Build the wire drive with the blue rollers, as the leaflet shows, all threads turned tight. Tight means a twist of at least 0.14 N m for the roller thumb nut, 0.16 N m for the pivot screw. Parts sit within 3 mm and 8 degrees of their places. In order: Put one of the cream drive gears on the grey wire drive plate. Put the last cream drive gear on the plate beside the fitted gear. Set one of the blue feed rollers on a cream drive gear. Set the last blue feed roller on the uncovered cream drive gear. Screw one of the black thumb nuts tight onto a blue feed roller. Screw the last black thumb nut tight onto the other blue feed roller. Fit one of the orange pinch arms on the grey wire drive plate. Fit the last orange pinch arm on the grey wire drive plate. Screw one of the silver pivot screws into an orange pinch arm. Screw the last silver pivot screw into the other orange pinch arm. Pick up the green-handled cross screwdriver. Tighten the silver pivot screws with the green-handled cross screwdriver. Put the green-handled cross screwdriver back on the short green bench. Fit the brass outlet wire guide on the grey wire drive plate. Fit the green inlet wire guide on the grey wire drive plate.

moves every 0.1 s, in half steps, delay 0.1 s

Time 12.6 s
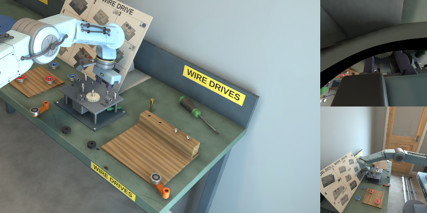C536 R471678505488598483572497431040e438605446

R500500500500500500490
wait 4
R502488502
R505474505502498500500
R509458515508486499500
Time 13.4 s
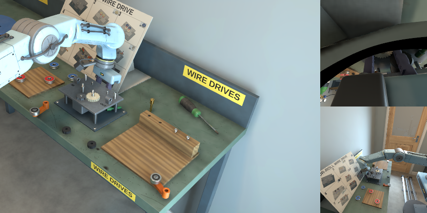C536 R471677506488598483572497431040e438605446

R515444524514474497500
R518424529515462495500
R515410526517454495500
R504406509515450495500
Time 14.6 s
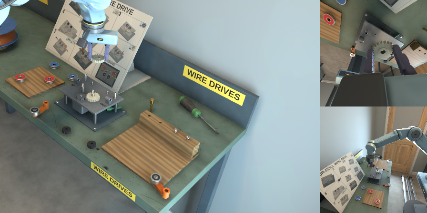C536 R465640494500600500600500508040e431559427

R465510445500482500500
R478526459
R488546478
R494560491
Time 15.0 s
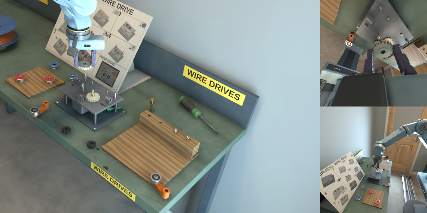C536 R457641482500600501597500524040e428549418

R498558498
R500542500
R502522500
hold
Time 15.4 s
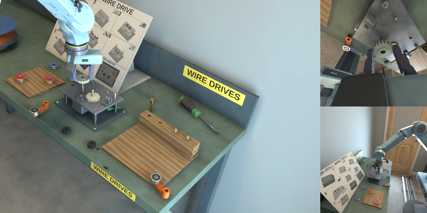C536 R456653481500600500597500523040e430553421

hold
hold
R500500502
R501504504
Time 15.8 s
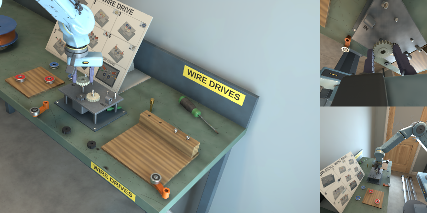C536 R457654481500600500597500523040e430553422

R501508504500500498500
R500510502
R500510500
R500510500
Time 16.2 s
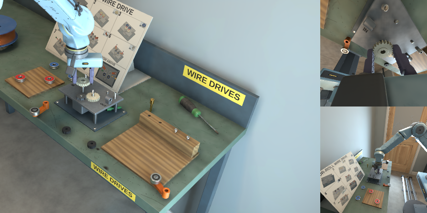C536 R457655482501600500597499523040e430554423

R500510500
R500510498
R500508498
R500506500
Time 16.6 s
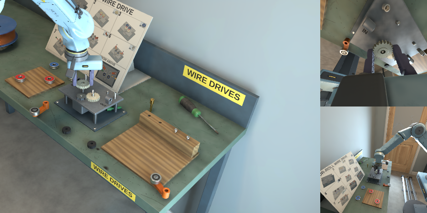C536 R457658481501600500597499523040e431555423

R500504502
R500504500
R500504500
R500506500
R500508502
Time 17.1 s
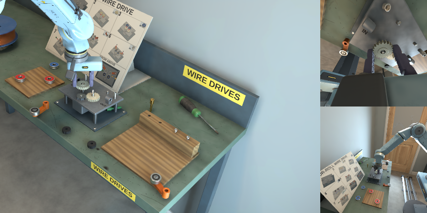C536 R457658481501600500597499523040e431556424

hold
R500508502
R500508502
R500512502
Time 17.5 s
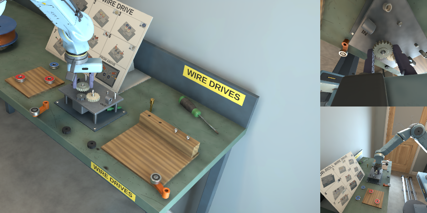C536 R457660481501600500597499523040e431557424

R500510502
R500516502
R500516502
R500508502
